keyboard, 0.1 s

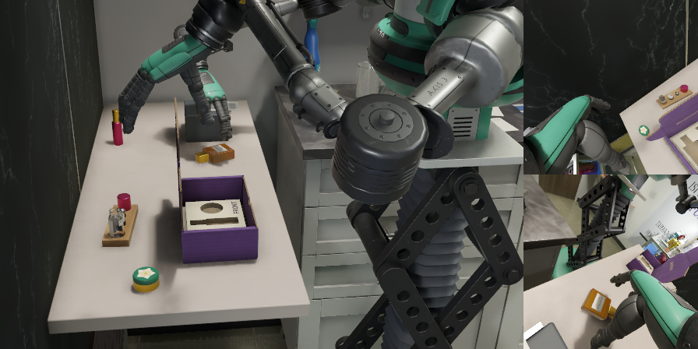R -104 584 1468, 2 100 -3, 52 -3 -86, 96, tips 15 -12 123, 24 106 124, 6 106 125, -10 40 66, -22 39 60. L -134 357 924, 1 100 0, 99 -1 11, 96, tips 15 12 123, 21 -106 124, 4 -106 125, -13 -107 122, -28 -104 102. Base. Camera 660, 1 44 90, 100 -2 0

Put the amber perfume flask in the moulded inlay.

R> a2 f7 w1
